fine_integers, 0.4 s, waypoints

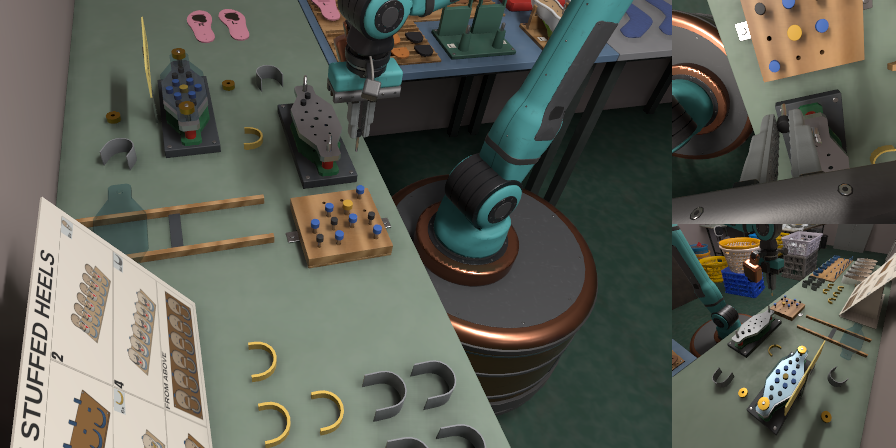R 413 106 924, 0 0 -100, 100 6 0, 11. Camera 650 865 1512, -19 -67 -72, -98 20 7
41261,10550,92380,-21463,-22884,-41,1120

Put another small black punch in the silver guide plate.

43549,-6159,92411,-21508,-22914,19,919
